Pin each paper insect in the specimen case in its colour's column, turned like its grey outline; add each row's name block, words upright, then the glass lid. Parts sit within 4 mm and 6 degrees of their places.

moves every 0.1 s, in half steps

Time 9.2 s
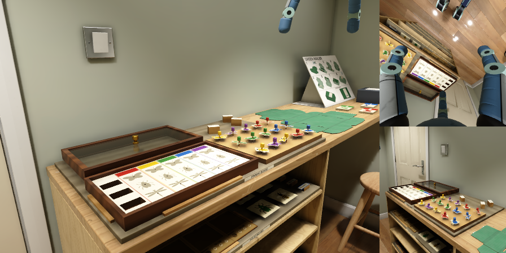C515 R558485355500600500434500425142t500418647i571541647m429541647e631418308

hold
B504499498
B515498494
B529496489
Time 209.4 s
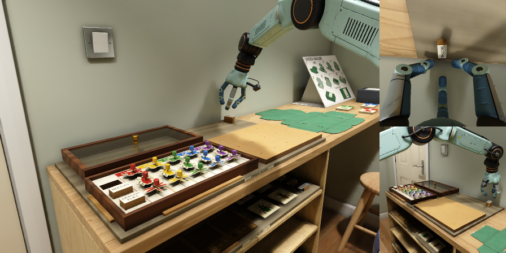C515 R538547516470593519409478464040t500472647i524514647m476514647e579471421

R500500500
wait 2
R500508500
R499518501
R499528501500502500500
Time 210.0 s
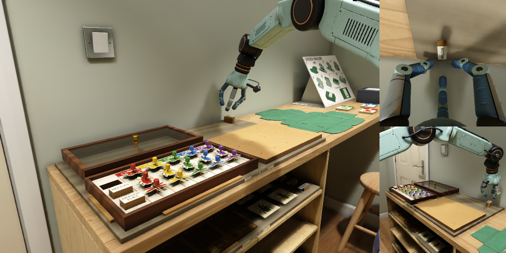C515 R538549516470593519409478464040t500472647i524514647m476514647e579472422

R499532501500504500500
R499532499
R499528499
R500522500
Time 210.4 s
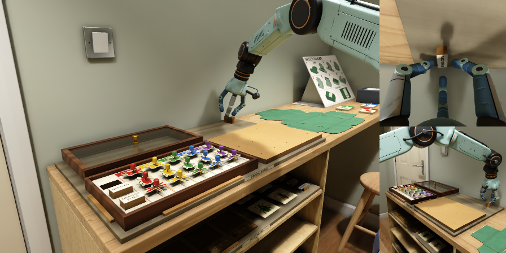C515 R537555516470593520409478466040t500472647i524514647m476514647e579474423

R500516500
R500508500
hold
hold
Rt500506500i495497500m504497500
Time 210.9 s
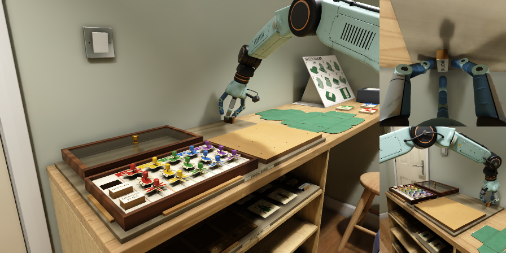C515 R537557516470593520409478466040t500472647i524514647m476514647e578475423

hold
Rt500506500i495497500m505497500
Ri498499500m502499500
Rt500505498i495497498m505497498
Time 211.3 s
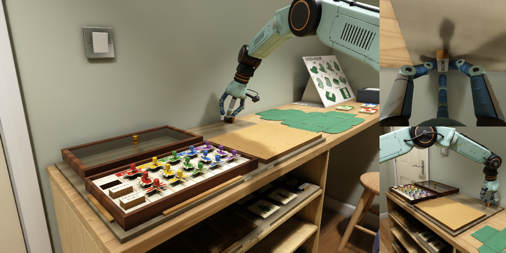C515 R537557516470593520409478466028t500479647i519511647m481511647e578475423

Rt500502500i498499500m503499500
Rt500504498i496497498m504498498
Rt500505498i495496498m504498498
hold
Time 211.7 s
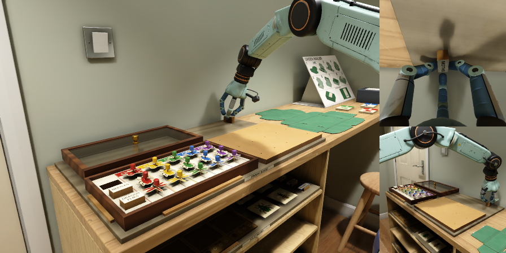C515 R537557516470593520409478466023t500481646i517511646m484509645e578475423

Rm503498499
Ri496495498
R500496500
R500488500
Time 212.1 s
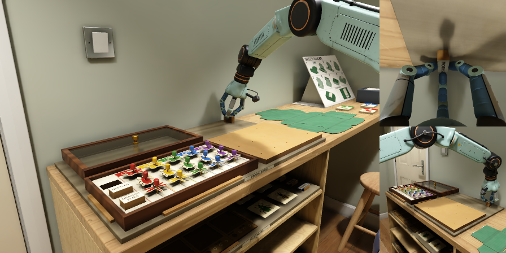C515 R537557516470593520409478466020t500481646i517511646m487507644e578474423

R500472500
R500456500
R496446493500502500500
R488446481500504500500
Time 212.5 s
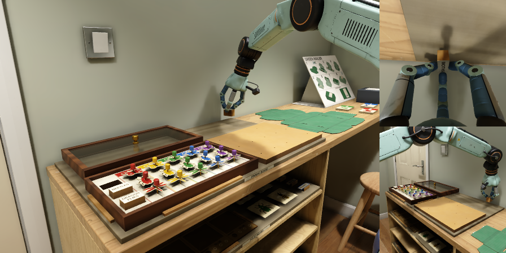C515 R537548515470593520408478467020t500481646i517511646m488507644e579470421

R478454461499510499500
R465468440499520496500
R453484424500526494500
R448494412500530494500
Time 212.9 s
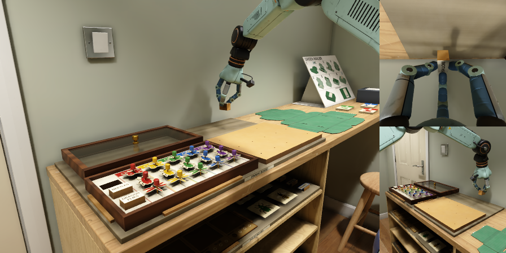C515 R531542506474594523405479476020t500481646i517511646m488507644e575457411

R447498408499532496500
R446498406499532496500
R444500405497534494500
R443500406497534494500i497494498
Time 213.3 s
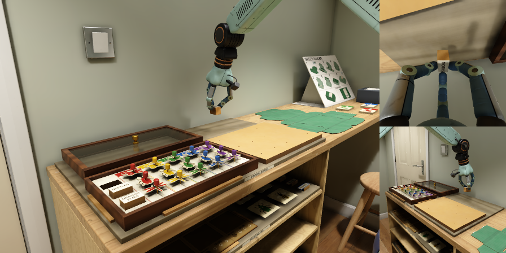C515 R519541483485595529402483503020t500481646i517511646m488507644e569446397

R444500408497534494500
R445500409497534494500
R445498409497534494500
R446500406496534496500
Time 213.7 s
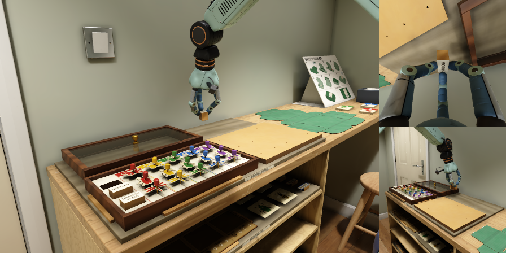C515 R507541463496595530405487528020t500481646i517510646m488507644e563442387

R447500408496534496500
R444498408496536496500
R443500409496534496500
R445502409496534496500
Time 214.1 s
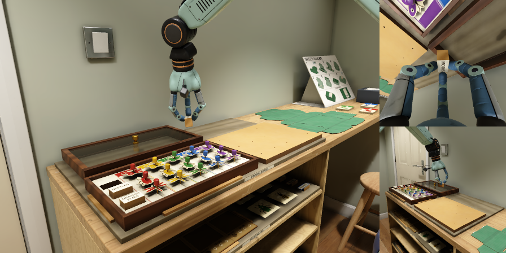C515 R495541442507596528415491552020t500481646i517510646m488507644e555443380

R447500411497534497500
R445498409496534498500
R445500409495532497500
R445502409495532497500
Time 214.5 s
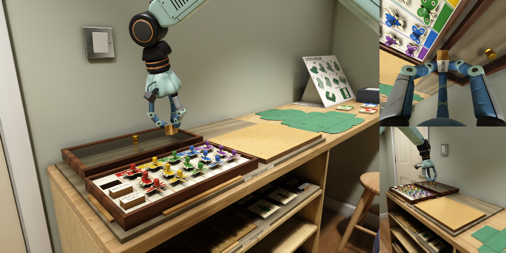C515 R484541422515596522431495572020t500481646i517510646m488507644e547447375

R445502409495534497500
R444500408495534497500
R444500408496534498500
R445500409494534500500
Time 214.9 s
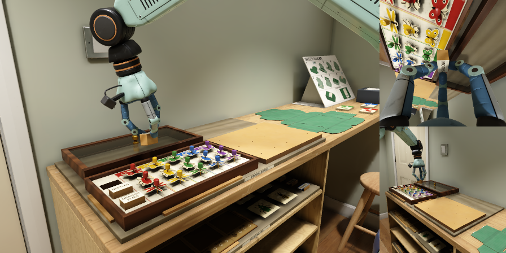C515 R473541404522596515448498585020t500481646i517510646m488507644e537454369

R447500411494532500500
R448500415494532500500
R453506421494528500500
R462516437496522498500
